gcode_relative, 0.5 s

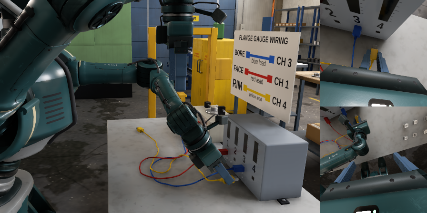R 406 -96 330, 0 0 -100, 0 -100 0, 110. L 554 -31 56, 60 6 -79, 11 -99 0, 19. Base. Camera 323 -726 440, 7 96 -26, 100 -7 1

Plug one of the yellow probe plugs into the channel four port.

T2 G91 G1 X13.5 Y-0.1 Z-2.4 A0.0 B-0.2 C-0.3 S0.0
